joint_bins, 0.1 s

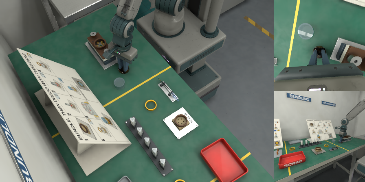R joints -24 6 -3 130 0 37 -1, 405 137 19, 10 4 -99, 38 -93 0, 15. Torso joints 345. Camera 697 757 980, -25 -44 -86, -83 56 -5

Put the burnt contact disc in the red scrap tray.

128 128 128 128 128 128 128 12 128
